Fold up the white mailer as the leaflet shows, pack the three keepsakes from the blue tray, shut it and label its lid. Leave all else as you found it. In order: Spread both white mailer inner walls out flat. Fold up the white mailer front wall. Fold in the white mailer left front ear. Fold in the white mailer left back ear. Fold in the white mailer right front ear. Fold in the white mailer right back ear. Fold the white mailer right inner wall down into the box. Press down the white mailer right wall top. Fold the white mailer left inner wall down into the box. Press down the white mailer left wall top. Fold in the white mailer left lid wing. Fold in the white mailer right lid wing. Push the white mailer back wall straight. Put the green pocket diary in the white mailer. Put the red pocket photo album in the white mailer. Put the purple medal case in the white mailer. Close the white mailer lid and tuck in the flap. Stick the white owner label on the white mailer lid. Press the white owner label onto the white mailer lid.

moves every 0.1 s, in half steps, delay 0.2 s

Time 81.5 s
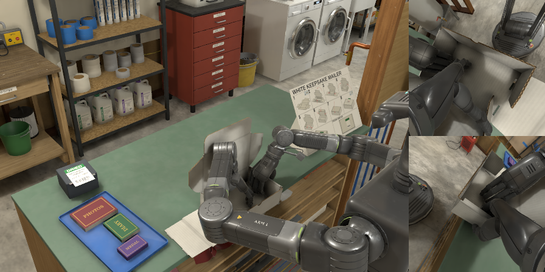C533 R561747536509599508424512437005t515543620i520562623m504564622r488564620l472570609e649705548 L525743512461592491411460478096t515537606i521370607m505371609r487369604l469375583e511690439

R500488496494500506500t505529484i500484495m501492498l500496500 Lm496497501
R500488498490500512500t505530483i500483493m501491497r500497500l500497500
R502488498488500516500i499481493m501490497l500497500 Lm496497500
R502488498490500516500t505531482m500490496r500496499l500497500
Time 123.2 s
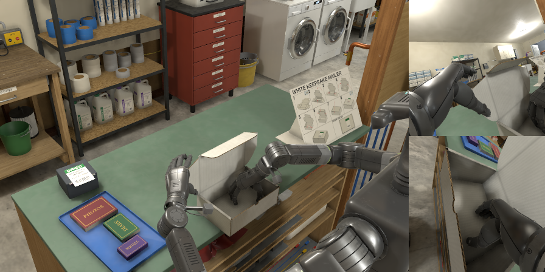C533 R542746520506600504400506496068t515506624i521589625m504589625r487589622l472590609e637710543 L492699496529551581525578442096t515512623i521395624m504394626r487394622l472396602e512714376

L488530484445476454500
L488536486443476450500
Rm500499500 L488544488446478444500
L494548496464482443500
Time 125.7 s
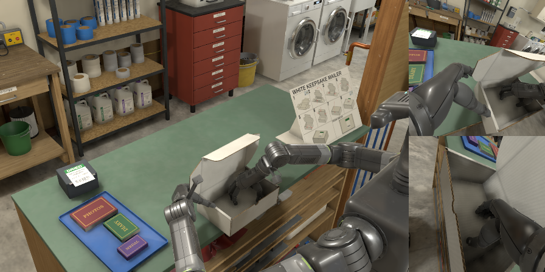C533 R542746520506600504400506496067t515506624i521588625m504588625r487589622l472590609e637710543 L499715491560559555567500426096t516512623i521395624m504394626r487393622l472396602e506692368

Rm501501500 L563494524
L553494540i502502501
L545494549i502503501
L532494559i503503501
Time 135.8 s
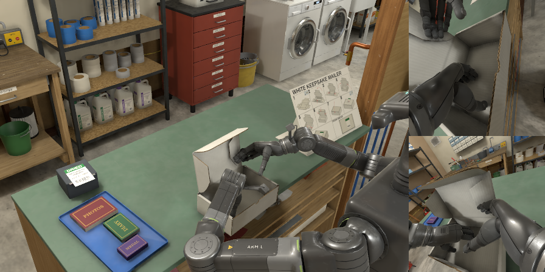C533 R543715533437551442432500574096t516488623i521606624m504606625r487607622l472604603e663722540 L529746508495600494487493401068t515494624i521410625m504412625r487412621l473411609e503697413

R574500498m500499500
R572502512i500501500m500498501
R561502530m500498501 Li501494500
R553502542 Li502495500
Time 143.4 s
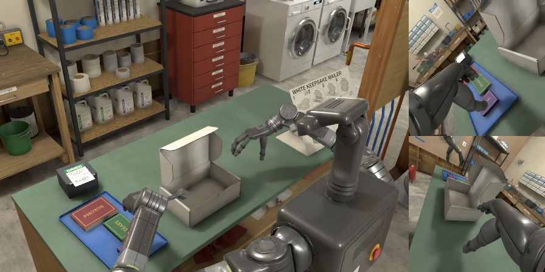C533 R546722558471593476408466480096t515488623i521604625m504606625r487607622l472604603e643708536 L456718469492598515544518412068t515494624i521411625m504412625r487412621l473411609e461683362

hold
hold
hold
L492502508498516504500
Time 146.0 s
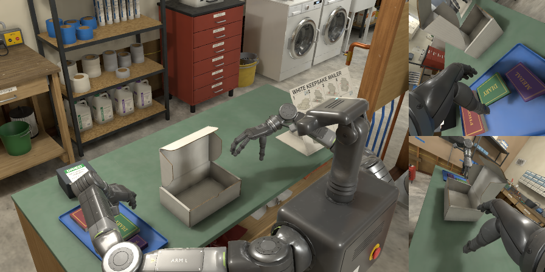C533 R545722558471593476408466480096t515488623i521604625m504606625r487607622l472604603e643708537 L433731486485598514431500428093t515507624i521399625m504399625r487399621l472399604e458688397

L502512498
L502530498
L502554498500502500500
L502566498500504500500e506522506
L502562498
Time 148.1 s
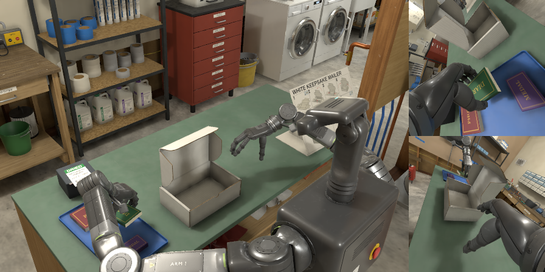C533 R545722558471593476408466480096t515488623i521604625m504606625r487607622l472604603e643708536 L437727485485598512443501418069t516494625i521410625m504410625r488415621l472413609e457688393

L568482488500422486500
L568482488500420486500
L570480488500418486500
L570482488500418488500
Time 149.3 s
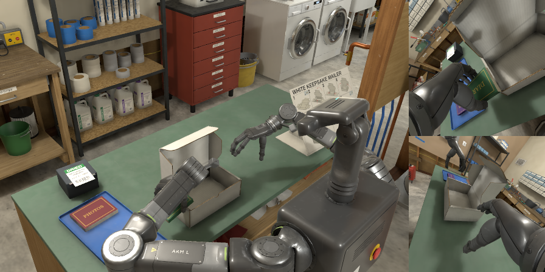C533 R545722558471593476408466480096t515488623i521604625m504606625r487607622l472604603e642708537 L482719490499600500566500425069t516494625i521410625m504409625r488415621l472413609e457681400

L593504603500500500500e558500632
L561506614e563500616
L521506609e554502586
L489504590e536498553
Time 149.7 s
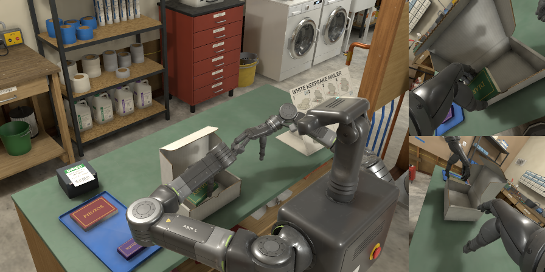C533 R545722558471593476408466480096t515488623i521604625m504606625r487607622l472604603e642708537 L502721510500600499567500425069t515494625i521410625m504409625r487415621l472413609e466682428

L476502553
L479500521
hold
hold
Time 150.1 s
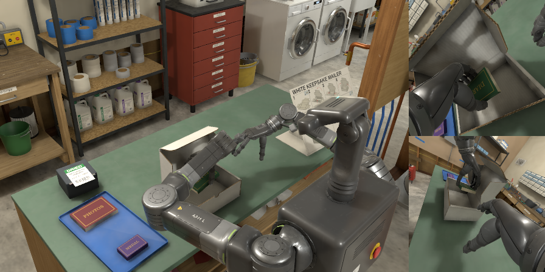C533 R545722558471593476408466480096t515488623i521604625m504606625r487607622l472604603e642708536 L501722526500600499567499425069t515494625i521410625m504409625r487415621l472413609e474681440

L500496498
L500500498
L500518498
L500540496
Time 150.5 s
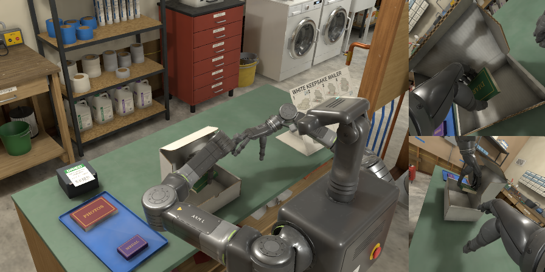C533 R545722558471593476408466480096t515488623i521604625m504606625r487607622l472604603e643708536 L501722526500600500567500425069t515494625i521410625m504409625r487415621l472413609e474681440

L500570496
L502590498
L502592496e508546498
L502578496e508536498
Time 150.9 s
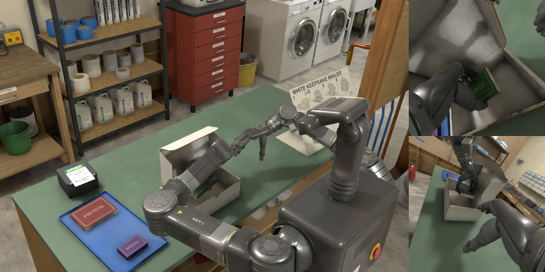C533 R545722558471593476408466480096t515488623i521604625m504606625r487607622l472604603e643708536 L501731526500600499567500425069t515494625i521410625m504409625r487415621l472413609e474685440

L500550498
L500528498
L498518494
L496516494t499477498i500513500m500507499r500502501
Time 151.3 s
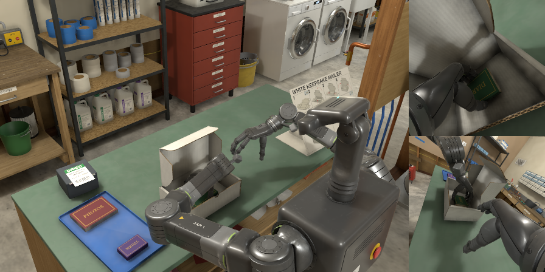C533 R546722558471593476408466480096t515488623i521604625m504606625r487607622l472604603e643708536 L501744526499600500566501425069t516494625i521410625m504410625r487415620l472413609e476693439

L496514494t500492500i500505500m500502500r500501501
Lt500501500i500499500m500499500r500500501l500499500
Lt500501500i500498500r499499501l500498500
Lt500501500i500498500m500498500r499497501l500498500
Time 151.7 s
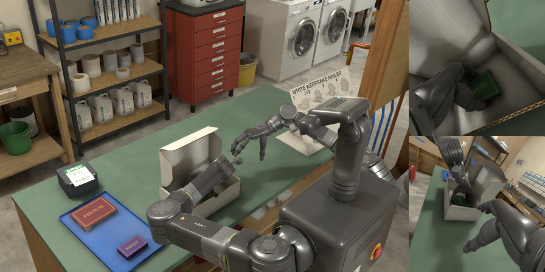C533 R546722558471592476408466480096t515488623i521604625m504606625r487607622l472604603e642708536 L501745527498600500566501425070t515495625i522410626m504410625r488415620l472413609e476694440

Lt500501500i499498500m500497500r499496501l500498499
Lt500506500i499495500m500494500r499491501l500494498
Lt500507500i500494500r499488501l500492497
Li500497500m500497500r499487501
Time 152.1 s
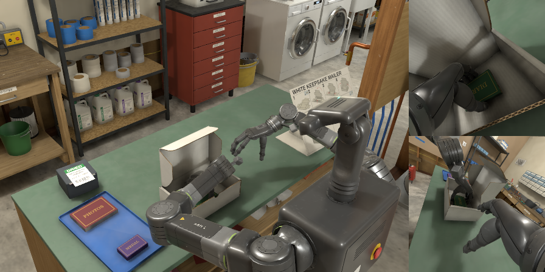C533 R546722558471593476408466480096t515488623i521604625m504606625r487607622l472604603e642708537 L501745526498600501566502425076t515498625i521407625m504406626r488414620l473411609e476694439

Lr499491501l500495498
Lr500498501
hold
Lt500499500r500502500
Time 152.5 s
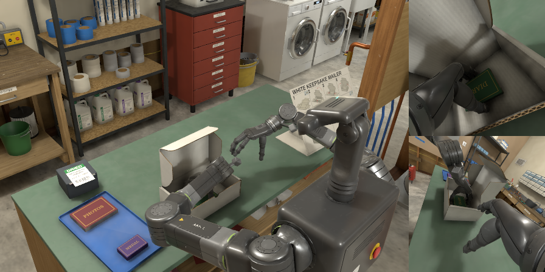C533 R545722558471593476408466480096t515488623i521604625m504606625r487607622l472604603e642708537 L501747526500600500567500425087t515504624i521403625m504402625r487400621l472403606e476694439

hold
Lr500501500
hold
L500482498t500506500i500495500m500494500r500494500l500496498
L500456498t500511497i500489497m500489498r500490499l500493496
L502418494t500511496i500489496m500489497r500489498
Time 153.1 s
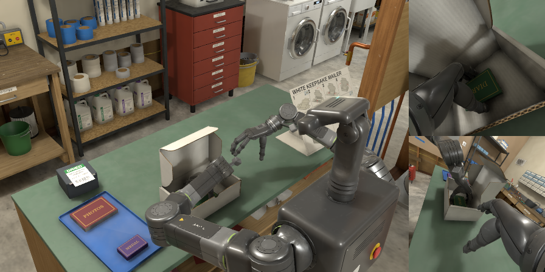C533 R545722558471593476408466480096t515488623i521604625m504606625r487607622l472604603e642708536 L501747526500600500567500425087t515504625i521402626m504402626r487402621l472402606e476694439

L506382486t500507497i500494497m500493498r500493498e490440506
L521380461t500503499l500497498e484438496
L542404423e479452481
L531444389
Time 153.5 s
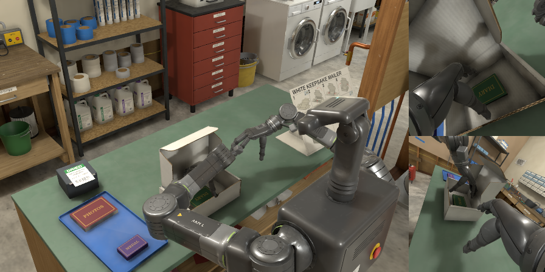C533 R545722558471593476408466480096t515488623i521604625m504606625r487607622l472604603e643708536 L502730525500600500567500425096t515516621i521394624m504390623r487390620l473397603e474688439

L490472372
L438486374
L405494383e440498364
L389496391e448494348
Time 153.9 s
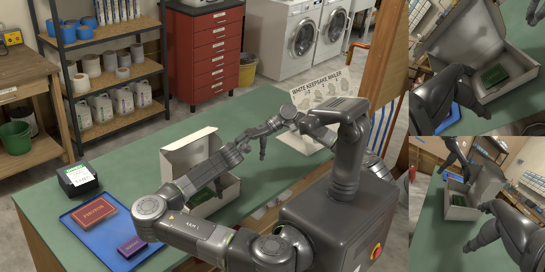C533 R546722558471592476408466480096t515488623i521604625m504606625r487607622l472604603e643708536 L504720505500600500567501425096t516516621i521394624m504390623r487389619l473397603e468682431

L385496395e463492343
L381498412e478494351
L370504440500498500500
L358512482500496500500
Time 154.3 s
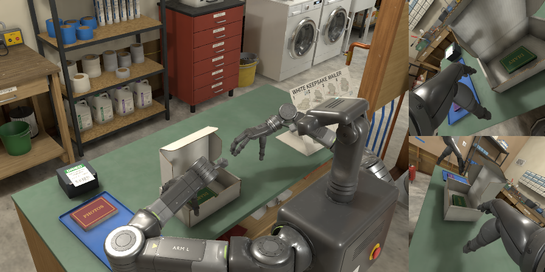C533 R545722558471593476408466480096t515488623i521604625m504606625r487607622l472604603e642708537 L483719485500600500567500425096t515517621i521394624m504390623r487389619l473396603e458681403

L357518520500496500500
L359520546500496500500
L360522558500494502500e501508544
L364522560500494502500l499497498e500502556
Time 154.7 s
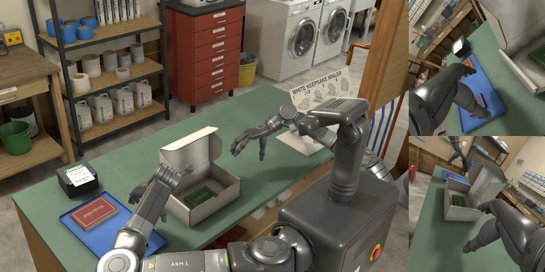C533 R545722557471593476408466480096t515488623i521604625m504606625r487607622l472604603e642708536 L457722483501600500568500427096t515517621i521394624m504390623r487389619l473396602e457682387

L366522560
L366522558502496502500
L370520556502494502500
L384518551
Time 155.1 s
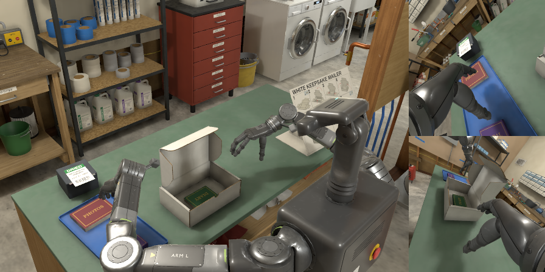C533 R545722558471593476408466480096t515488623i521604625m504606625r487607622l472604603e642708537 L431726494501600499570499429096t515517621i521394624m504390623r487389619l473396602e457683396

L409514541500496502500
L439508530
L469502517
hold
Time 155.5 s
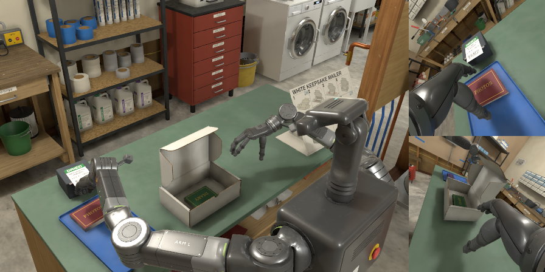C533 R545722558471593476408466480096t515488623i521604625m504606625r487607622l472604603e643708537 L410730503501600499572499431096t515517621i521394624m504390623r487389619l473396602e460684413

hold
L502498498
hold
L500512498
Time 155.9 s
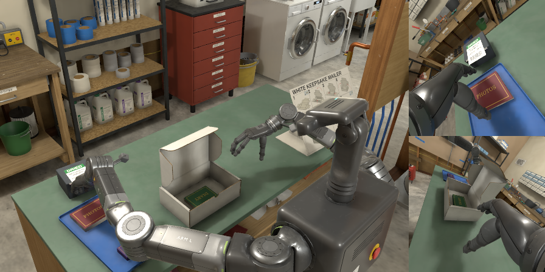C533 R545722558471593476408466480096t515488623i521604625m504606625r487607622l472604603e643708537 L407730505500600499572500431096t515517621i521394624m504390623r487389619l473395602e462684418

L500526498
L498548496
L496564494e508524502
L498564492
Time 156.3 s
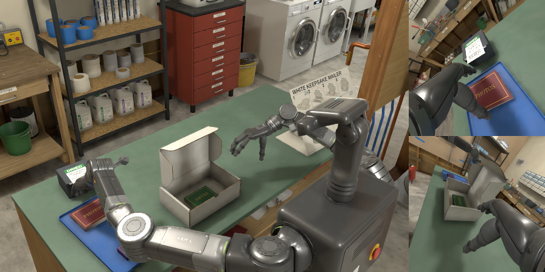C533 R545722558471593476408466480096t515488623i521604625m504606625r487607622l472604603e643708537 L407734505500600499572500431096t515517621i521394624m504390623r487389619l473395602e462685418

L500548494t500497501i500501500m500502501r500502501l499502501
L502528498t500491503i500506501m500507502r500507502l500505503
L500512498t500488503m500512502r500512502l500505503
L502504498t500498501i501500500m500499500r500507501l499500500
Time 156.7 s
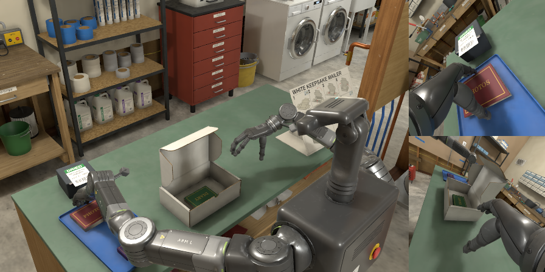C533 R545722558471593476408466480096t515488623i521604625m504606625r487607622l472604603e643708536 L406745504500600499572500431096t515515622i521396625m504391624r487390620l472398603e463689419

Lt500489502i500504501m500498499l500499499
Lt500478504i500510503m500499500
Lt500471504i499514503m500505501l500498499
hold
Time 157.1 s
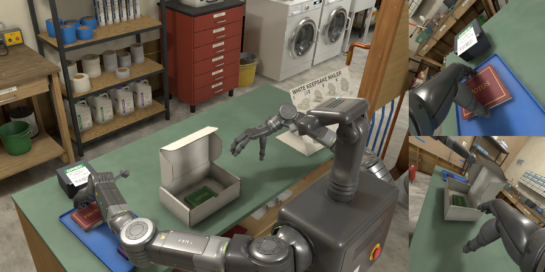C533 R545722558471593476408466480096t515488623i521604625m504606625r487607622l472604603e643708536 L406745504500600500572500431096t515512623i521399626m504394624r487399621l473402605e463690419

L500492498t501467504i499522501m500509501r500506501l499501501
L500464498l500503502
L508430494
L532394487i500519502
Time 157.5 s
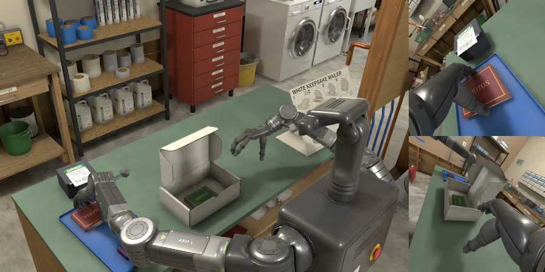C533 R545722558471593476408466480096t515488623i521604625m504606625r487607622l472604603e642708537 L407745504500600499572499431096t515509624i521399626m504398625r487398621l472401605e463690419

L565388472502502500500
L601418457502504500500e475472409
L624456446500504500500e481484407
L640478442498506500500e487490414
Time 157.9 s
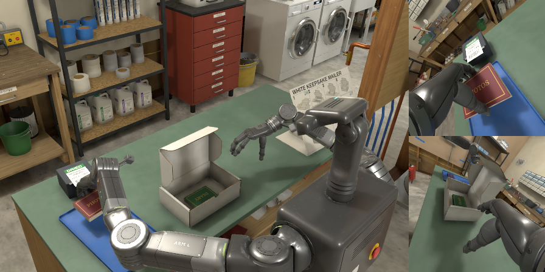C533 R545722558471593476408466480096t515488623i521604625m504606625r487607622l472604603e643708536 L414727501500600500572500430095t516510624i521400625m504399625r487399622l473406607e460684412

L646480442e492492426
L650482440498506498500
L652478440500506498500
L652478442
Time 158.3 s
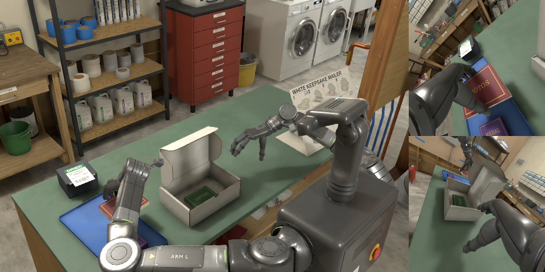C533 R545722558471593476408466480096t515488623i521604625m504606625r487607622l472604603e643708537 L436723492499600500570501428095t516510624i521400625m504399625r487399622l473406607e457682395

L651482454498504498500
L646488496498504498500t499468504i500520502r501505501e501494550
L641494544e505498606
L634500584e516500647
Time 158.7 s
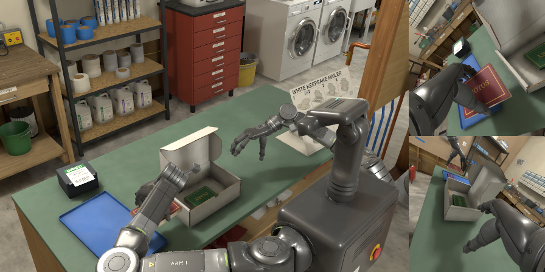C533 R545722558471593476408466480096t515488623i521604625m504606625r487607622l472604603e642708537 L465720481499600500568501427095t516510624i521400625m504399625r487399622l473406607e456682388

L627504600e533506663
L621504608e549502662
L611502609e562500652
L571504620t499469504i500520502e564500628
